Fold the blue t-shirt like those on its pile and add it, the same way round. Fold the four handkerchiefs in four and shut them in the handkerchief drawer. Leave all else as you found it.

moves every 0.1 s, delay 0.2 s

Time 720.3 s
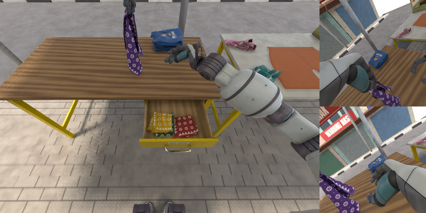C556 R515596399417543536540500592038t521528653i530587655m506587655e633604282 L472551416500600499464500407000t518453654i528437655m506437654e380520315 E500556

R460505515505516506500e427542506
R459505515505516506500e425537504
R466505512504514505500e435528501
R481502506502508503500
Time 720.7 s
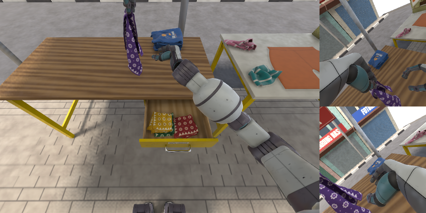C556 R500596406424533556559499581038t521528653i530587655m506587655e606623285 L472551416500600500464500407000t518453654i528437655m506437654e380520315 E500556

R494501502
hold
hold
hold
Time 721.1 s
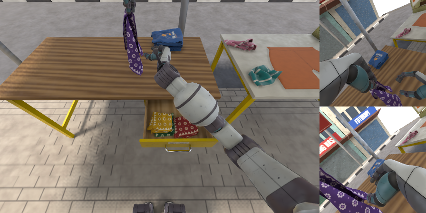C556 R491597409430528566568500573038t521528653i530587655m506587655e590630285 L472551416500600500464500407000t518453654i528437655m506437654e380520315 E500556

hold
hold
hold
hold
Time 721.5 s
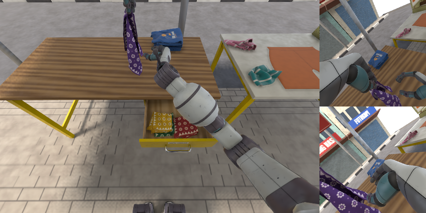C556 R491597409430528566568500573038t521528653i530587655m506587655e590630285 L472551416500600500464500407000t518453654i528437655m506437654e380520315 E500556

hold
hold
hold
hold
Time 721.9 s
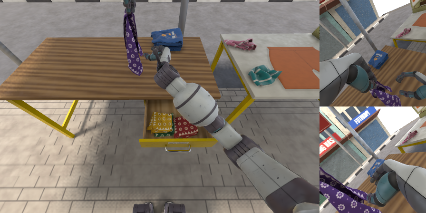C556 R491597409430528566568500573038t521528653i530587655m506587655e589630285 L472551416500600500464500407000t518453654i528437655m506437654e380520315 E500556

hold
hold
hold
hold
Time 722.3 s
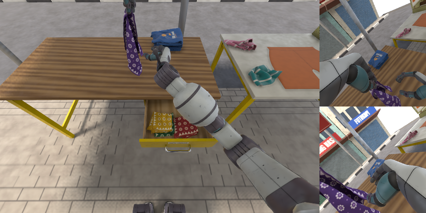C556 R491597409430528566568500573038t521528653i530587655m506587655e589630285 L472551416500600500464500407000t518453654i528437655m506437654e380520315 E500556

hold
hold
hold
hold
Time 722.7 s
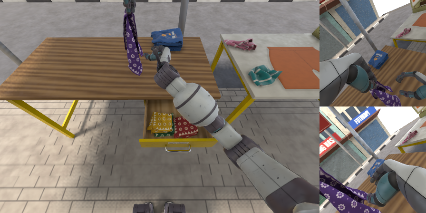C556 R491597409430528566568500573038t521528653i530587655m506587655e589630285 L472551416500600500464500407000t518453654i528437655m506437654e380520315 E500556

hold
hold
R493502505
R486505510
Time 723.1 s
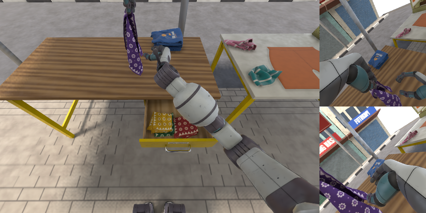C556 R491597409430528566568500573038t521528653i530587655m506587655e589630285 L472551416500600500464500407000t518453654i528437655m506437654e380520315 E500556

R481506513
R482506513e482499509
R485504511e486498509
R489503510e488498507
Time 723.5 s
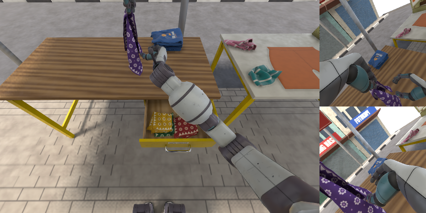C556 R486599413430528566568500573038t521528653i530587655m506587655e584630287 L472551416500600500464500407000t518453654i528437655m506437654e380520315 E500556

R491504509e489499506
R491503509e489499505
R490504509e490499505
R491503508e490498505
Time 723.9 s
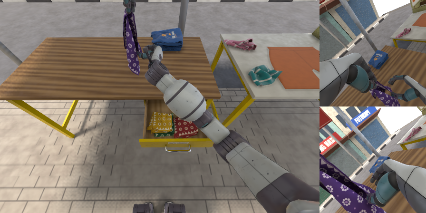C556 R481601418430528566568500573038t521528653i530587655m506587655e579630290 L472550416500600500464500407000t518453654i528437655m506437654e380520315 E500556

R494503505e494499503
Re498499501
hold
Rt501503500i500499500m500498500
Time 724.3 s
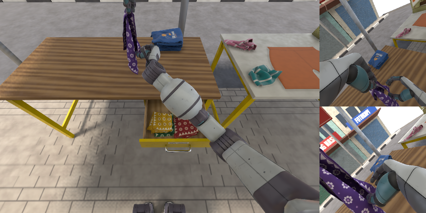C556 R478602420430528566568500573038t521528653i530587655m506587655e575629292 L472551416500600500464500407000t518453654i528437655m506437654e380520315 E500556

Rt501506500i500495500m500494500
hold
Rt500505500i500495500m500494500
Rt500504500i500495500m500494500
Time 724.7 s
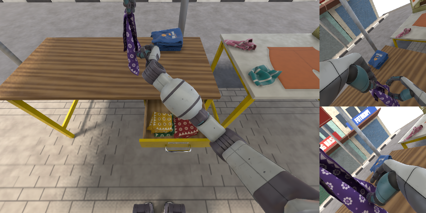C556 R478602420430528566568500573032t522532653i530584655m506584655e575629292 L472551416500600500464500407000t518453654i528437655m506437654e380520315 E500556

Rt500504500i500495500m500494500
Rt500504500i500495500m500494500
Rt500505500i500495500m500494500
Rt499505500i500495500m500494500
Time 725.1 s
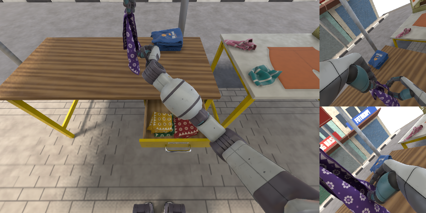C556 R478602420430528566568500573020t522537653i530578655m506576655e575629292 L472551416500600500464500407000t518453654i528437655m506437654e380520315 E500556

Rt499505500i500495500m500494500
Rt500505500i500495500m500494500
Rt500505500i500495500m500494500
Rt500505500i500495500m500494500
